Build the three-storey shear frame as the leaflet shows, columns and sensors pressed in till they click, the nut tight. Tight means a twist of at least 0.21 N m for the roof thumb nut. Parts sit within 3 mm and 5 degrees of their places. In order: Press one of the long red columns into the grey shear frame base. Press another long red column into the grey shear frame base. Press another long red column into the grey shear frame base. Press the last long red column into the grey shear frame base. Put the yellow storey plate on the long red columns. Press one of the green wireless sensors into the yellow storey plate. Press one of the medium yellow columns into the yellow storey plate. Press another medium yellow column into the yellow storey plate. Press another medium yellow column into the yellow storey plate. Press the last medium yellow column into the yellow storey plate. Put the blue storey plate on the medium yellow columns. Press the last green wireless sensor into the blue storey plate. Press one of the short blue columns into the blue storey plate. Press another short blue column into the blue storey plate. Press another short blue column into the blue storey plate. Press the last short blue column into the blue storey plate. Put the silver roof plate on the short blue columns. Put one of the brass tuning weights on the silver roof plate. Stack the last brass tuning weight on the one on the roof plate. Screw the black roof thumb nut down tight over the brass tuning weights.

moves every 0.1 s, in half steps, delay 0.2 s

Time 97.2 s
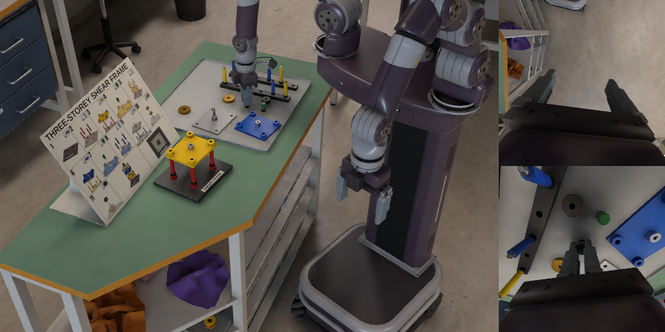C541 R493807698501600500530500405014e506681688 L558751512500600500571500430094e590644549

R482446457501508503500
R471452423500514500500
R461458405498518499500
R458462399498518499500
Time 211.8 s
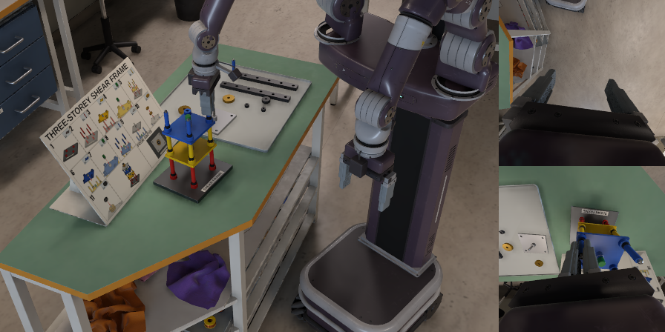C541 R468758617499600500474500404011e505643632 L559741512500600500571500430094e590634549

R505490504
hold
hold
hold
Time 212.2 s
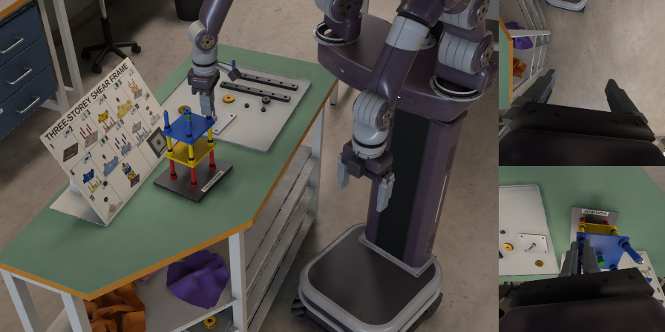C541 R468757617500600500474500404011e505643633 L558742512500600500571500430094e590634549

hold
R502494501
hold
hold
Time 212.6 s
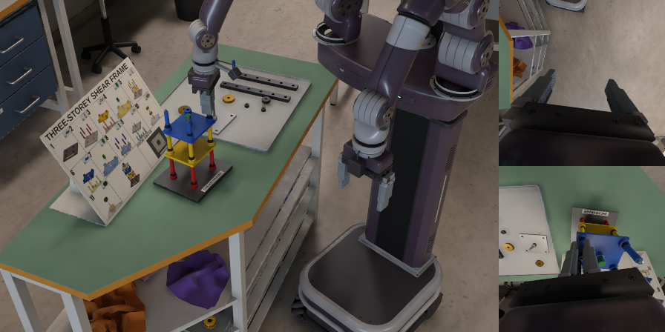C541 R468757617500600500474500404011e506642633 L558741512500600500571500430094e590634549

R502498501
R502502501500500500527
hold
hold
R502500501
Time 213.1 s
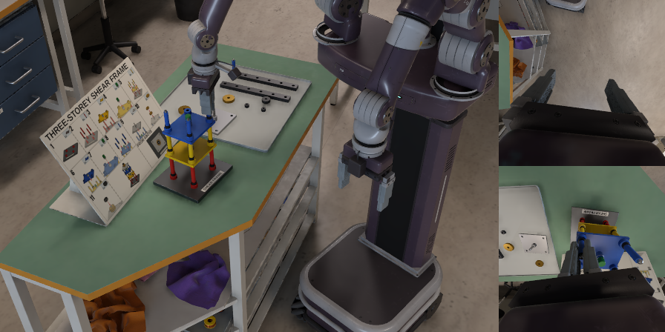C541 R468757617500600500474500404026e505643633 L558741512500600500571500430094e590634549

R502500501
hold
hold
R502474501
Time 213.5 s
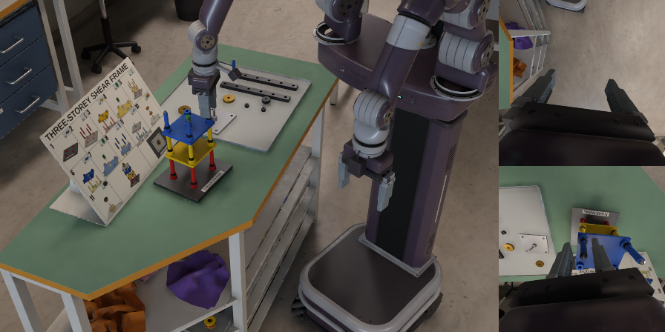C541 R468758617500600500474500404038e505643632 L558741512500600500571500430094e590634549

R502448505
R505434527
R508438554
R508468582
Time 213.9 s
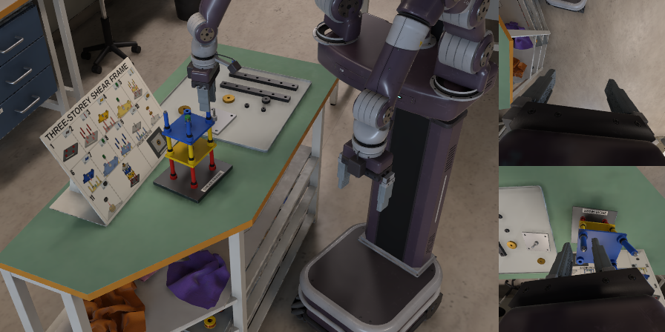C541 R468751618500600500474500404038e508640634 L558741512500600500571500430094e590634549

R510502600
R509526608
R511536609
R510538606
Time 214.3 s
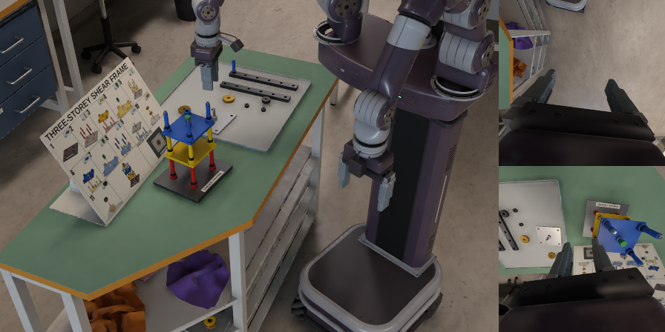C541 R470746636500600499474499404038e512634643 L558741512500600500571500430094e590634549

R512540607
R514540607
R514538607
R512538607
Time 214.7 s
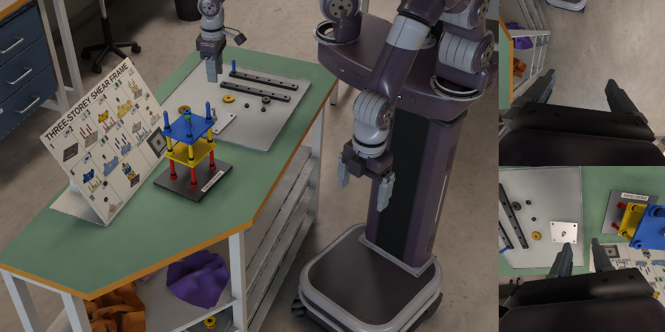C541 R472755657500600499474499404038e508637655 L558741512500600500571500430094e590634549

R510538606
R512540607
R513540605
R514540605
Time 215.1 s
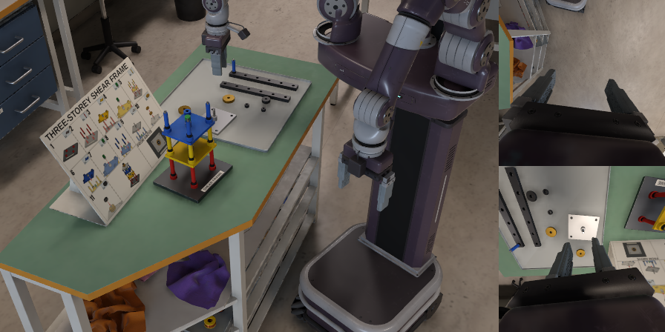C541 R474763679500600499474499404038e505643668 L558741512500600500571500430094e590634549

R514538607
R512538607
R512538607
R513538605
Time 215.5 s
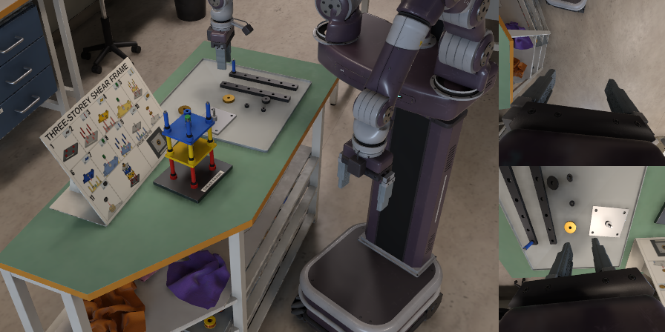C541 R476771701500600499474499404038e504651683 L558741512500600500571500430094e590634549

R513538605
R514540605
R513538605
R513536598
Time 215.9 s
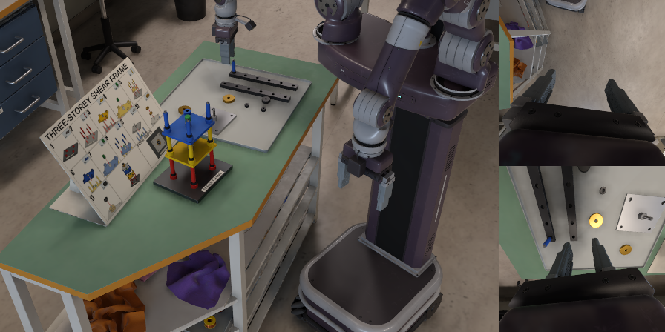C541 R479780723500600499474499404038e505661698 L558741512500600500571500430094e590634549

R511532585
R510524565
R507516545
R504506523
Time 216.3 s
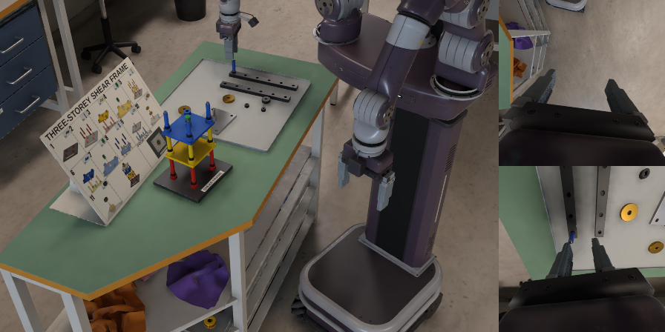C541 R481787742500600499474499404038e508673709 L558741512500600500571500430094e590634549

hold
hold
hold
hold
